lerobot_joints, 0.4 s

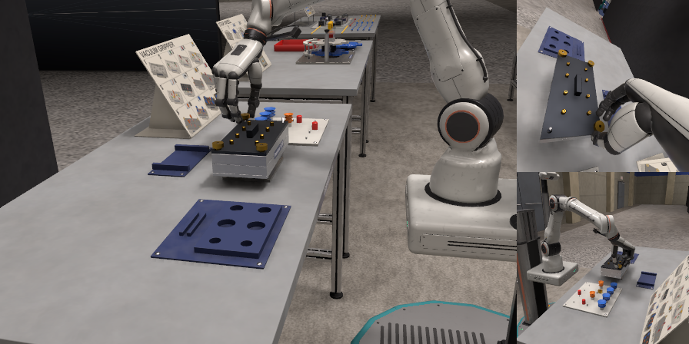R joints 23 19 88 14 85 -120, 620 -96 108, -1 0 -100, 51 86 -1, 35, tips 21 38 177, 34 95 178, 9 94 178, -14 57 92, -31 56 82. Torso joints 374. Base. Camera 251 1203 468, 23 -90 -37, -97 -23 -4
{"j1.pos": 23.4, "j2.pos": 19.4, "j3.pos": 88.1, "j4.pos": 13.8, "j5.pos": 85.5, "j6.pos": -119.5, "grip.pos": 25, "thumb_x.pos": 21.5, "thumb_y.pos": 38.5, "thumb_z.pos": 176.6, "index_x.pos": 33.7, "index_y.pos": 94.6, "index_z.pos": 177.7, "middle_x.pos": 9.1, "middle_y.pos": 94.3, "middle_z.pos": 177.5, "ring_x.pos": -13.9, "ring_y.pos": 57.1, "ring_z.pos": 91.8, "little_x.pos": -30.8, "little_y.pos": 55.9, "little_z.pos": 81.9, "t1.pos": 373.9, "forward.pos": 0.0, "left.pos": 0.0, "turn_left.pos": 0.0}

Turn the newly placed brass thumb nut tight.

{"j1.pos": 19.5, "j2.pos": 17.8, "j3.pos": 90.4, "j4.pos": 16.1, "j5.pos": 81.5, "j6.pos": -115.9, "grip.pos": 34, "thumb_x.pos": 21.4, "thumb_y.pos": 32.4, "thumb_z.pos": 176.4, "index_x.pos": 33.8, "index_y.pos": 100.9, "index_z.pos": 177.9, "middle_x.pos": 9.1, "middle_y.pos": 101.2, "middle_z.pos": 177.5, "ring_x.pos": -13.9, "ring_y.pos": 56.8, "ring_z.pos": 94.0, "little_x.pos": -30.5, "little_y.pos": 55.9, "little_z.pos": 84.1, "t1.pos": 373.8, "forward.pos": 0.2, "left.pos": 0.0, "turn_left.pos": 0.0}
